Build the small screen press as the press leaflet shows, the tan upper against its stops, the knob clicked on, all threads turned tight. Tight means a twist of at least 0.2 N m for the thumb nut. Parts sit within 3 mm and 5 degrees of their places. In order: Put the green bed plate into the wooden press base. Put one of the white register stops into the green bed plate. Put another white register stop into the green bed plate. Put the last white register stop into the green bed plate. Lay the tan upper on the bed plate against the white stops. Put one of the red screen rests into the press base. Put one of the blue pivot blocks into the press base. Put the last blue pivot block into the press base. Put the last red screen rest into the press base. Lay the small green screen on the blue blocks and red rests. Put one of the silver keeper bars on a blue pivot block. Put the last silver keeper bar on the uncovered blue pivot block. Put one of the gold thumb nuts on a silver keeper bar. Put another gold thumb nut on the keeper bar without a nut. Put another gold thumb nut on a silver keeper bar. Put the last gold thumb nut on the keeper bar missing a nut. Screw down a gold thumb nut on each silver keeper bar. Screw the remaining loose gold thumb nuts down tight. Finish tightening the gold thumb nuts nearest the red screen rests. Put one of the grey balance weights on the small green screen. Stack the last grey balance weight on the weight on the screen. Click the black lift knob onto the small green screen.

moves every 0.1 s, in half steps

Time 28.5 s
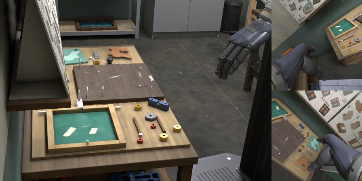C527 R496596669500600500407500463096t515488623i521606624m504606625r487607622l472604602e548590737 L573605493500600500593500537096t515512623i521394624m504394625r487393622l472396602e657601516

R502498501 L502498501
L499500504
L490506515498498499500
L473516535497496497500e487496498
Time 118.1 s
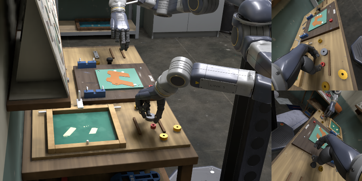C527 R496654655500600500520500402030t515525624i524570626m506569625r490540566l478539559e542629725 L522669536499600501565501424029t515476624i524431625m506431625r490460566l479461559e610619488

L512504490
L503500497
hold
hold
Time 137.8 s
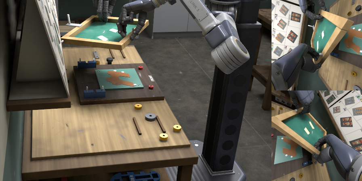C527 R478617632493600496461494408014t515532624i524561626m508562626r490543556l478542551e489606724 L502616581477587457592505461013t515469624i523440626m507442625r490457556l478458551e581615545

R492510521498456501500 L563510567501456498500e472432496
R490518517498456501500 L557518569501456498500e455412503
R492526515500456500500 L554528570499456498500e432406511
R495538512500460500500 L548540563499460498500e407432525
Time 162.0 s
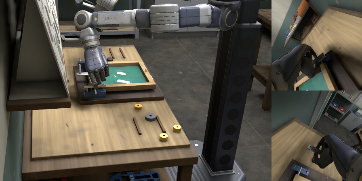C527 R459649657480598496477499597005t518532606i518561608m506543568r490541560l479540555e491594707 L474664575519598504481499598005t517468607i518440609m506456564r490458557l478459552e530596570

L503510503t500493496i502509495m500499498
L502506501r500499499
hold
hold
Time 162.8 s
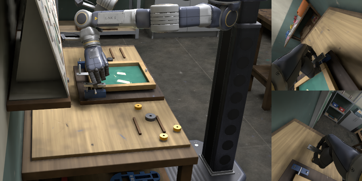C527 R459649657480598496477499597005t518532606i518561608m506543568r490541560l479540555e491594707 L474663575518598504481499598006t517468606i519440609m506455563r490457556l478458551e530596570

hold
hold
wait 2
L502504499499498498500
L502510499499496496500
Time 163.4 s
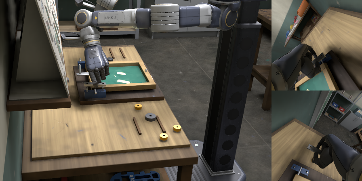C527 R459649657480598496477499597005t518532606i518561608m506543568r490541560l479540555e491594707 L474663575519598504481499598006t517468606i519440609m506455563r490457556l478458551e530596570

L502510501
L502508501
L502504501
hold
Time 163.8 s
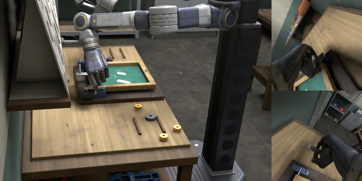C527 R459649657480598496477499597005t518532606i518561608m506543568r490541560l479540555e491594707 L474665575520598504480500598006t517468606i519440609m506455563r490457556l478458551e529597571

L502498501499500498500
hold
hold
L498504501
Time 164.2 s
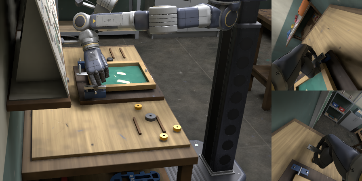C527 R459649657480598496477499597005t518532606i518561608m506543568r490541560l479540555e491594707 L474665575521598504480500598006t517468606i519440609m506455563r490457556l478458551e529598571

L498508501
L503508503
L507504502
L505504503t501494497l500500499
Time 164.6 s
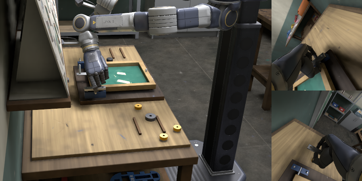C527 R459649657480598496477499597005t518532606i518561608m506543568r490541560l479540555e491594707 L474667575521598504480500598006t517468606i519440609m506455563r490457556l478458551e529599571

L500502500
hold
L502498501
hold
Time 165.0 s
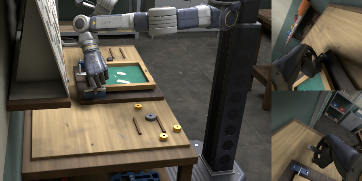C527 R459649657480598496477499597005t518532606i518561608m506543568r490541560l479540555e491594707 L474667575521598504480500598006t518468607i519440609m506455563r490457556l478458551e529599571

hold
Lt500497499i500505498
Re502492499 Lt500500499i500501500
Lt500502500i500498500
Lt500503501i500497500
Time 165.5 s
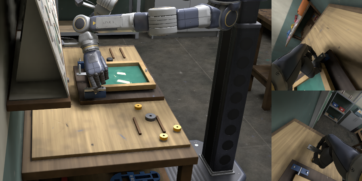C527 R459649657480598496477500597005t518532606i518561608m506543568r490541560l479540555e491593707 L474667575521598504480500598007t518469606i518439609m506455563r490457556l478458551e529599571

Lt500504500i500496499
Lt500505500i500495500m500501503r500501502l500501501
Li499496500m500501506r500500504l501502505
Lt500501500i499498500r500501504l501501504
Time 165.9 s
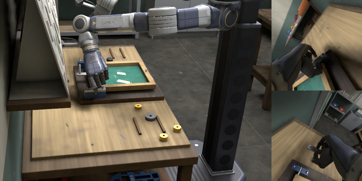C527 R459649657480598496477500597005t518532606i518561608m506543568r490541560l479540555e491593707 L474667575521598504480500598014t518474607i518434609m506456566r490458558l478460552e529599571

Li499500499m500500506r500503504l501502504
Re503490495 Lt500499500m500500505r500503504l500501504
L502488501499504502500t500499500m500501505r500501505l500501504e502490499
Re503486495 L504470499499512502500m500500502l500499503e509474495
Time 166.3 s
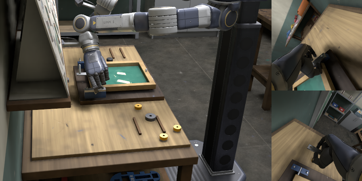C527 R459649657480598496477499597005t518532606i518561608m506543568r490541560l479540555e492591707 L474666575521598504481501598013t518473607i517433608m506456573r490460564l478461558e529598571

L507460490499530504500m500500502r500500502l501500502e525464478
Re503486495 L509464481500554508500m500500501r500500501e550460458
L513470473503572510500e569462445
Re505488494 L514474469503580510500e591478432
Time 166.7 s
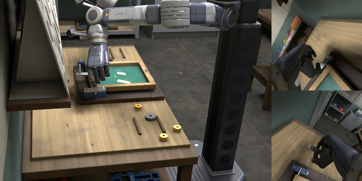C527 R459649657480598496477499597005t518532606i518561608m506543568r490541560l479540555e493588706 L476659570516599497518500598013t518473606i517433608m506457574r490460566l479461560e540589562

R502506493e506488486 L516476468505584511500e609518425
R500518477499500502500e508500471 L513472467507586510500e623534427
R501530460e508520456 L513472465509584510500e622526446
R501540448498500501500e510534443 L511474468509582508500e612520463
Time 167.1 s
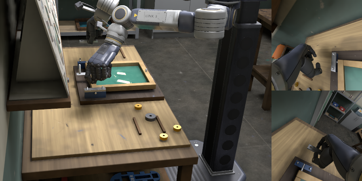C527 R459653652479598495477500597005t518532606i518561608m506543568r490541560l479540555e494588700 L478653563506600495574499568012t518473606i517433608m506457574r490460566l479461560e566593548

R501544446 L511478472508572506500e591522478
R499538454499502502500 L508482477510560505500e567524487
R499526469497502503500 L505486482507544504500e540524493
R500516479 L503488489505528503500
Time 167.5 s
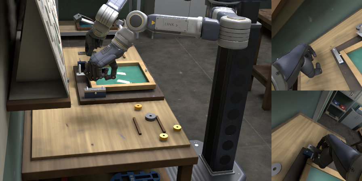C527 R459661641478597494478501598005t518532606i518561608m506543568r490541560l479540555e497595689 L479650557500600499596500527012t518473606i517433608m506457574r490460566l479461560e581597545

R502508491 L503494497502516501500
hold
R502500501 L502498501
hold
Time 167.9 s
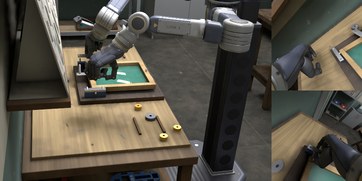C527 R459663639478597494478501597005t518532606i518561608m506543568r490541560l479540555e498596688 L480649556500600500598500520012t518473606i517433608m506457574r490460566l479461560e583599545

hold
hold
R501506502499500498500t499501499i501495498
R500512500
R500512500m500501499l500501499
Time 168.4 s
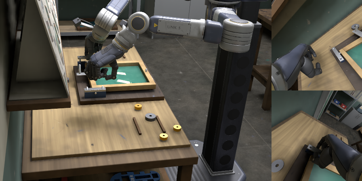C527 R459665639479598494478502598006t517531606i518560608m506543568r490541560l479540555e498598687 L480649556500600501598500521012t518473606i517433608m506457574r490460566l479461560e583599545

R502510501500500500500t499502499r499501499
hold
hold
hold
R499504502
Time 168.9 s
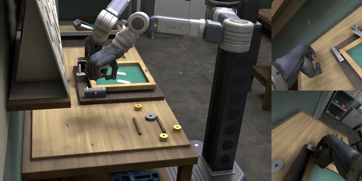C527 R459666639479598494478501598006t517532607i518560608m506544567r490542559l479541554e498599687 L480649556500600501598500521012t518473606i517433608m506457574r490460566l479461560e583599545

R499510502
R503510503
R507504502
R505504503m500500499r500500499l500500499
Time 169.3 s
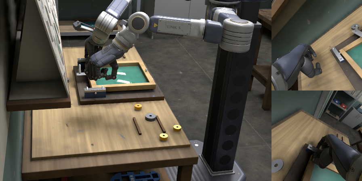C527 R459667639479598494478501598006t517532606i518561608m506544567r490542559l479541554e498600687 L480649556500600501598500521012t518473606i517433608m506457574r490460566l479461560e583599545

R501504502t500503498i501494497m500500498r500500498
Ri501493496m500500497r500501498l500500498
Rt500504498r500501498l500501498
Rt500505498i502492496
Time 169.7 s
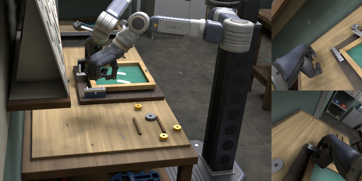C527 R459667639479598494478502598006t517532606i518561608m506544564r490543557l478542551e498600687 L480649556500600501598500521012t518473606i517433608m506457574r490460566l479461560e583599545

Ri502491496m500501499
hold
hold
R499500502
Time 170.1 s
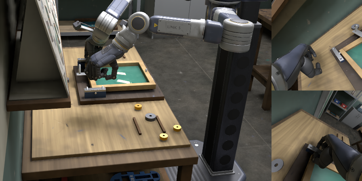C527 R459667639479598494478502598006t517532606i519561608m506545563r490543556l478542551e498600687 L480649556500600501598500521012t518473606i517433608m506457574r490460566l479461560e583599545

R495498504
hold
R498500501
R502500501
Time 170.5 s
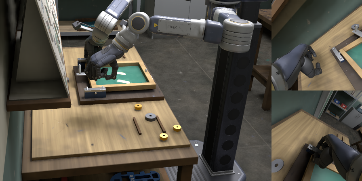C527 R459667639479598494478502598006t517532606i519561608m506545563r490543556l478542551e498600687 L480649556500600501598500521012t518473606i517433608m506457574r490460566l479461560e583599545

R509500504
hold
hold
R501502502
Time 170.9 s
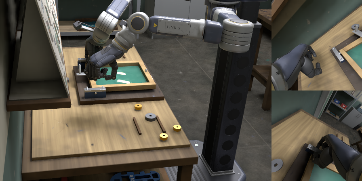C527 R459667639479598494478502598006t518532606i519560608m506545563r490543556l478542551e498600687 L479649556500600501598500521012t518473606i517433608m506457574r490460566l479461560e583599545

R496504501
hold
R501504502
hold
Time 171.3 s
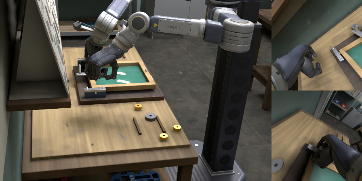C527 R459667639479598494478502598006t517532606i519561608m506545563r490543556l478542551e498600687 L480649556500600500598500521012t518473606i517433608m506457574r490460566l479461560e583599545

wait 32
Rt501505498i501491495r500500499
hold
hold
hold
hold
hold
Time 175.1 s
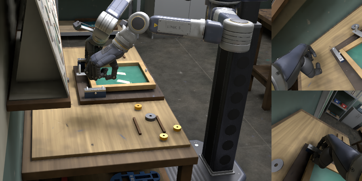C527 R459667639479598493478502597006t518532606i518561608m506545563r490543556l478542551e498600687 L480649556500600501598500521012t518473606i517433608m506457574r490460566l479461560e583599545

hold
hold
hold
hold
hold
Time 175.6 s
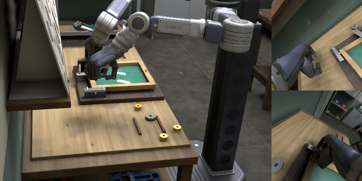C527 R459667639479598493478502597006t518532606i518560608m506545563r490543556l478542551e498600687 L480649556500600501598500521012t518473606i517433608m506457574r490460566l479461560e583599545

hold
hold
hold
hold
hold
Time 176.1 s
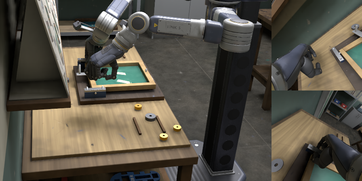C527 R459667639479598493478502597006t518532606i518560607m506545563r490543556l478542551e498600687 L480649556500600501598500521012t518473606i517433608m506457574r490460566l479461560e583599545

Rt501503499i501495498
Rt500501500i500499500
Rt500499500i500501500
Rt500497500i500502500
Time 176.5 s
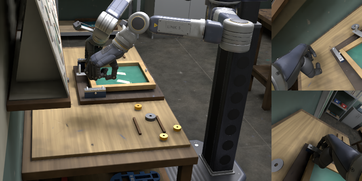C527 R459667639479598493478502597007t518532605i518562608m506545563r490543556l478542551e498600687 L480649556500600501598500521012t518473606i517433608m506457574r490460566l479461560e583599545

Rt500495502i500502499
Rt500495501i500503499
Rt500495502
Rt500495501
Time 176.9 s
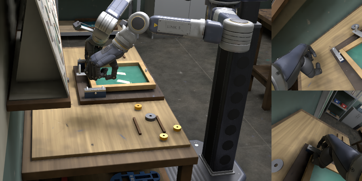C527 R459667639479598494478502598011t518529605i518565607m506545563r490543556l478542551e498600687 L480649556500600501598500521012t518473606i517433608m506457574r490460566l479461560e583599545

Rt500495501
hold
R501496502t499496502
R501480502
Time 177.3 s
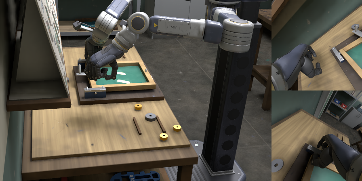C527 R459667639479598494478502597016t517525606i518565607m506545563r490543556l478542551e498600687 L480649556500600501598500521012t518473606i517433608m506457574r490460566l479461560e583599545

R501464502e503478497
R503464503t500502500i499501500m500499505r500500503l501498502
R503474503t500503499m500498507r500499504l500499503
Rm500498507r500498507l501498506
